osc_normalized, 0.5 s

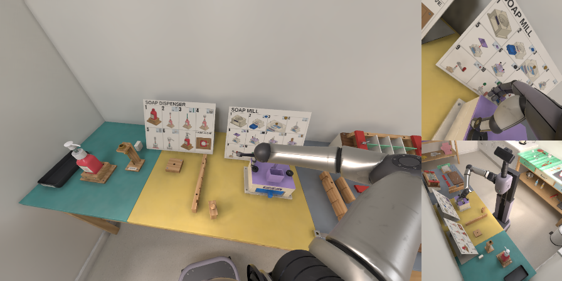R 489 -311 116, 0 0 -100, 83 -57 -1, 51, tips 18 7 105, 20 70 105, 6 71 106, -8 34 55. Base. Head -12 46. Camera 130 -18 680, 68 -14 -72, -20 -98 0

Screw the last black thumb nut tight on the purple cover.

[-0.143, -0.062, 0.002, 0.000, 0.000, 0.000, -0.17, -0.035, 0.000, -0.001, 0.000, 0.000, 0.000, 0.000, 0.000, 0.000, 0.000, 0.000, 0.000, 0.000, 0.000, 0.000, 0.000, 0.000]
